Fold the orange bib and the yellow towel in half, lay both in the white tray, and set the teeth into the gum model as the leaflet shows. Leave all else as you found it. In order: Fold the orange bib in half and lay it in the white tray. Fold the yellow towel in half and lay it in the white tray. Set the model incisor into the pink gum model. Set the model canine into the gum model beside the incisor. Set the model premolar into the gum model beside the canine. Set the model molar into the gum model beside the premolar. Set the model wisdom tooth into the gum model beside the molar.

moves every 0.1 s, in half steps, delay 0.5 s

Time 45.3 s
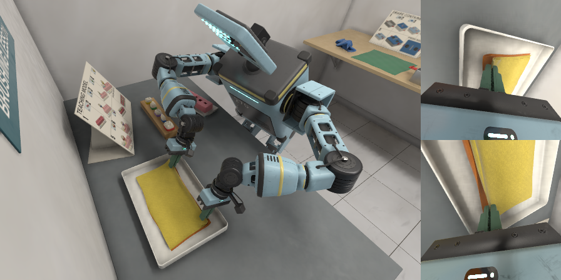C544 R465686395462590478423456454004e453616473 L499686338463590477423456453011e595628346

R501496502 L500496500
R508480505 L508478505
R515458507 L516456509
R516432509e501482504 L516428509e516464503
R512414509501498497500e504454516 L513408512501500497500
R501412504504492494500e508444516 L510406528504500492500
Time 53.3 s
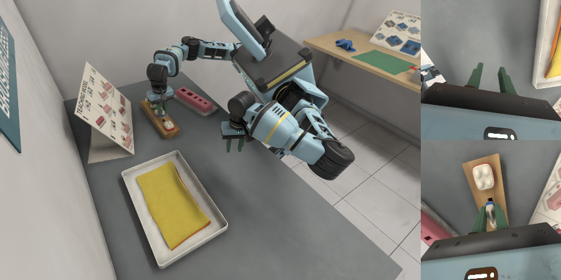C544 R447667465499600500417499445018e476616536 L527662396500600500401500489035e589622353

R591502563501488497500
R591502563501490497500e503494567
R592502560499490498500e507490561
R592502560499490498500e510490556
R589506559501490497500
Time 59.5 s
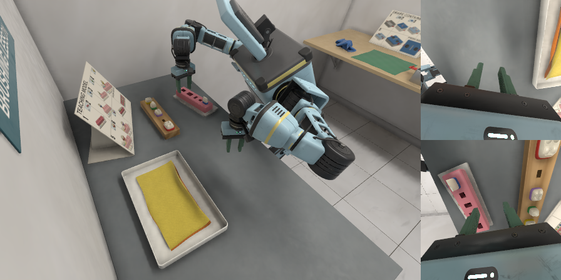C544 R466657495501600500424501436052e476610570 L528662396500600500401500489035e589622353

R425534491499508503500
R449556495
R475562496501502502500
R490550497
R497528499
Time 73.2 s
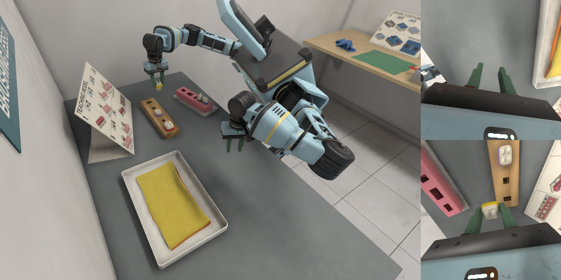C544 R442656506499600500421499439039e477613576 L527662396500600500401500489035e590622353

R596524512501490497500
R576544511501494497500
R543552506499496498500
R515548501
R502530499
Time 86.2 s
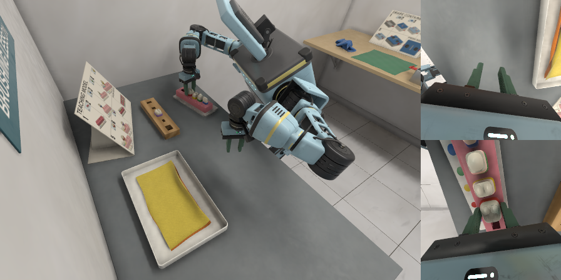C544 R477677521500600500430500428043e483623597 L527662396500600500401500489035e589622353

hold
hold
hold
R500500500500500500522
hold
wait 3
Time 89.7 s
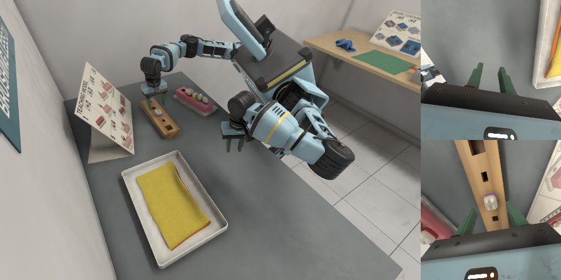C544 R438671478500600500417500445065e474620546 L527662396500600500401500489035e589622353

R499542498
R500524500
hold
R500500500
hold
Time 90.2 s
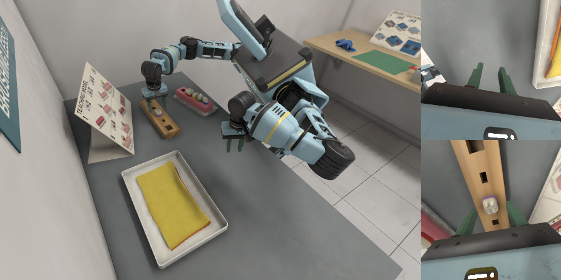C544 R438678477500600500417500445065e473624546 L527662396500600500401500489035e589622353

R500500500500500500460
R500500500500500500460
R500500500500500500460
R500500500500500500460
R500500500500500500465
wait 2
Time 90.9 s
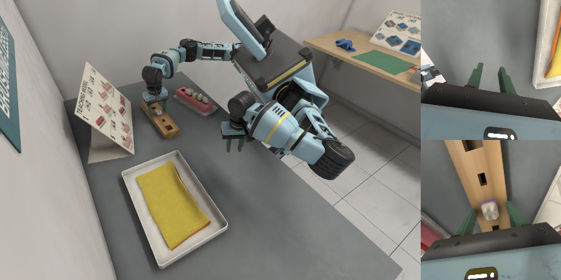C544 R438682477500600500417500445057e473625546 L527662396500600500401500489035e589622353

hold
R500478500
R500452500
R500426500
R504412505500498500500e509448501
R516412526500496500500e506448528
R527426552500494500500
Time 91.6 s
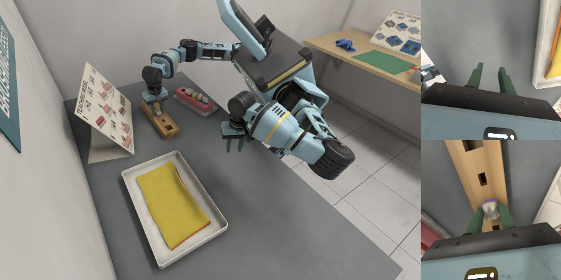C544 R438681477500600500417500445034e473625546 L527662396500600500401500489035e589622353

R539456573500492500500
R546484587502490499500
R550496592501490497500
R550500592499488498500e516498605
R550502592499488498500
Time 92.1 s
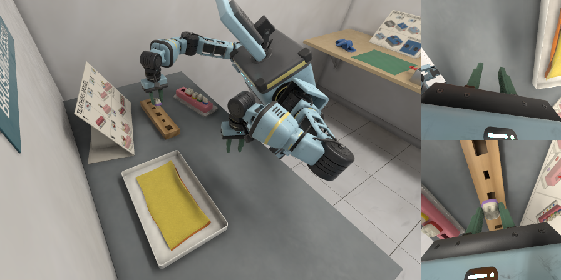C544 R440661481499600500418500443034e474614552 L527662396500600500401500489035e589622353

R551502594501490497500
R550502592502490499500
R547508589502488499500
R542526576499490498500
R532544561499494498500
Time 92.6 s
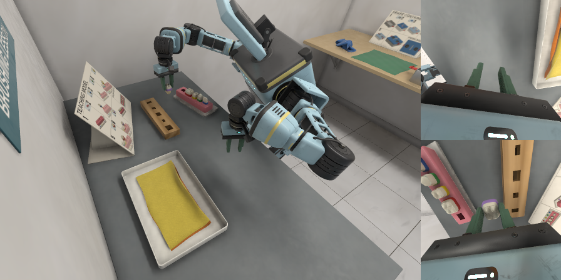C544 R453657504499600500424499435034e478613580 L527662396500600500401500489035e589622353

R517550534502496499500
R506544511e507510514
R500526500e501502504
R500508500
hold
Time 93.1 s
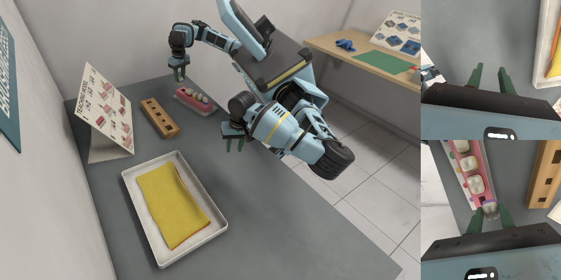C544 R465660527499600499430499429034e487619602 L528662396500600500401500489035e589622353

hold
hold
R500502500
R503508501
R503512501
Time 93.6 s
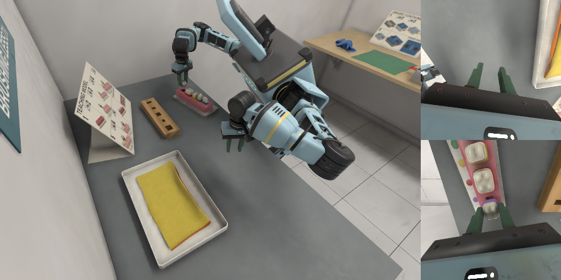C544 R467668530499600500431500428034e487620603 L527662396500600500401500489035e589622353

R503512501
R502512499
R500512500
R500510500
R500510500
R500512500
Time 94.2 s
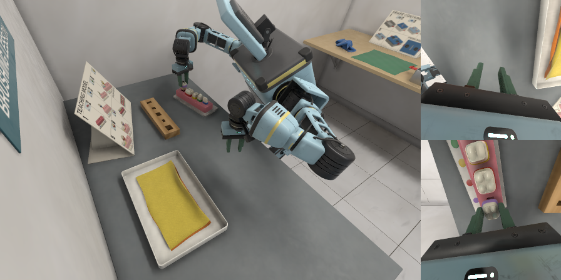C544 R467670530499600500431500428034e487621604 L527662396500600500401500489035e589622353

R500512500
R500512500
R500510500
R500510500
R500510500
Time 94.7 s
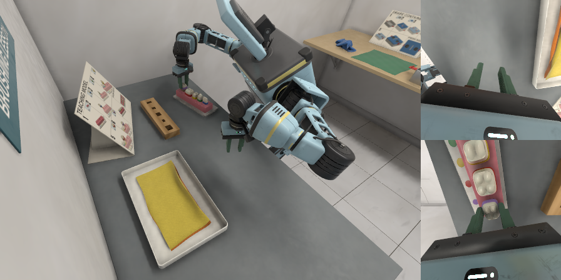C544 R467673530500600500431500428034e487623604 L527662396500600500401500489035e590622353

R500512500
R500512500
hold
hold
R500500500
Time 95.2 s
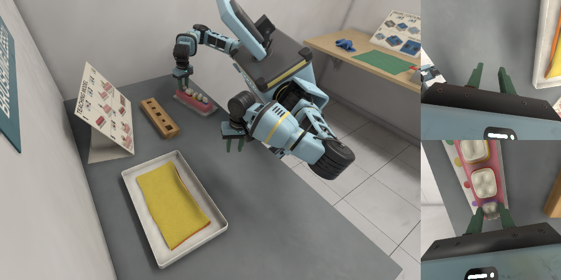C544 R467676530500600500431500428034e487624604 L527662396500600500401500489035e589622353

hold
hold
hold
R500500500500500500522
hold
hold
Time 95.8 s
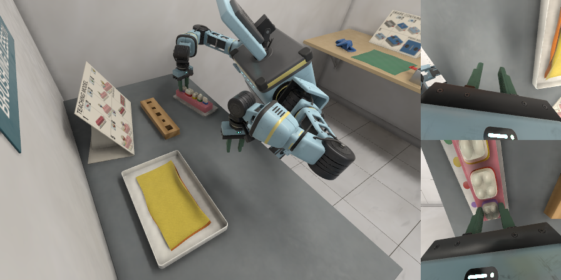C544 R467677530499600500431500428034e487624604 L527662396500600500401500489035e589622353

hold
hold
hold
hold
R500490500
R500474500
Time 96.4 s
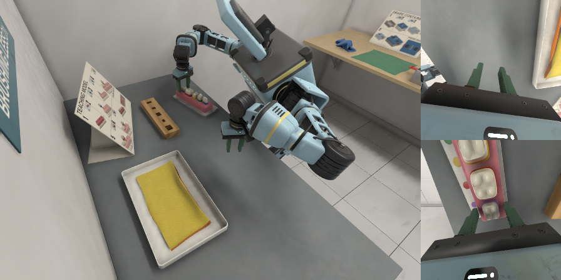C544 R467677530499600500431500428056e487624604 L527662396500600500401500489035e589622353

R503450501
R505428502
R517418511
R533418522e520468520
R552430532e530468532
R564442541499500498500
R568452546
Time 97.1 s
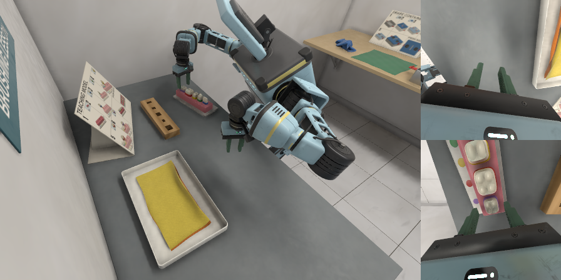C544 R468667530499600500431500428056e488621604 L527662396500600500401500489035e589622353

R565456545
R555466535
R541476526
R523486517
R509494507
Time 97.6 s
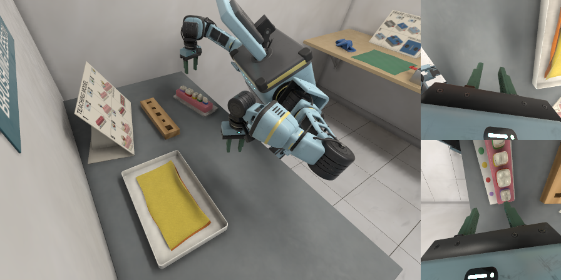C544 R481649539499600500431499428056e496615612 L527662396500600500401500489035e589622353

hold
hold
hold
hold
hold
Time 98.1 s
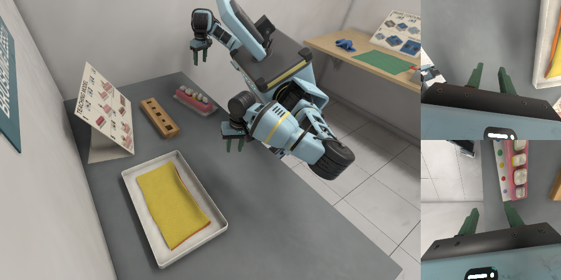C544 R490643546500600500431500428056e501614617 L527662396500600500401500489035e589622353

hold
hold
hold
hold
hold
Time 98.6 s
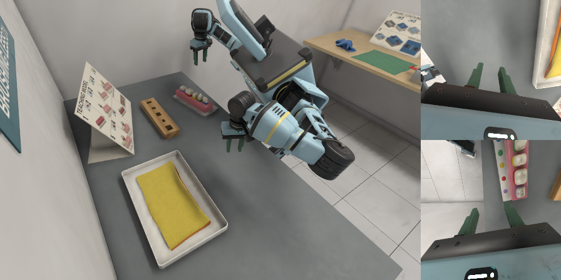C544 R490643546500600500431500428056e501614617 L527662396500600500401500489035e589622353

hold
hold
hold
hold
hold
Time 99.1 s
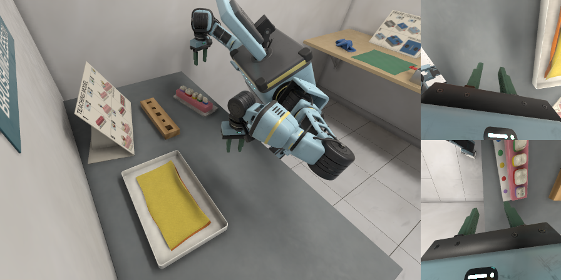C544 R490643546500600500431500428056e501614617 L527662396500600500401500489035e589622353

done
